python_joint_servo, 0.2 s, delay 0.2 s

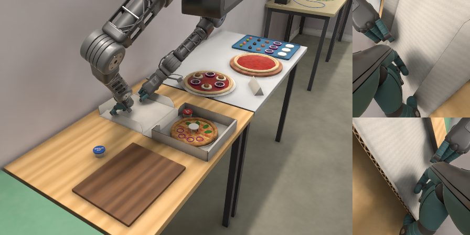R joints 13 27 -81 91 -24 -33 7, 316 12 4, 56 -13 -82, 13 99 -7, 28, tips 16 17 107, 16 76 107, 6 43 74, -10 41 66. L joints 31 56 -95 99 -13 -11 0, 346 198 16, 58 7 -81, 13 98 18, 27, tips 12 -18 106, 16 -78 108, 6 -44 74, -10 -41 66. Torso joints 563. Base. Camera -421 1196 811, 36 -75 -55, -90 -43 0
right.servo_j([0.221, 0.465, -1.408, 1.588, -0.415, -0.584, 0.127])
right.gripper.move(0.028)
right.move_thumb(0.016, 0.017, 0.107)
right.move_index(0.016, 0.076, 0.107)
right.move_middle(0.006, 0.043, 0.074)
right.move_ring(-0.010, 0.041, 0.066)
left.servo_j([0.537, 0.973, -1.665, 1.722, -0.225, -0.196, 0.008])
left.gripper.move(0.027)
left.move_thumb(0.012, -0.018, 0.106)
left.move_index(0.016, -0.078, 0.108)
left.move_middle(0.006, -0.044, 0.074)
left.move_ring(-0.010, -0.041, 0.066)
torso.move(0.563)
base.move(0.000, 0.000, 0.000)

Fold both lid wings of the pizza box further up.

right.servo_j([0.222, 0.454, -1.414, 1.573, -0.411, -0.593, 0.120])
right.gripper.move(0.033)
right.move_thumb(0.014, 0.017, 0.107)
right.move_index(0.015, 0.085, 0.110)
right.move_middle(0.006, 0.044, 0.075)
right.move_ring(-0.010, 0.040, 0.066)
left.servo_j([0.652, 0.998, -1.794, 1.771, -0.142, -0.324, -0.074])
left.gripper.move(0.026)
left.move_thumb(0.015, -0.018, 0.105)
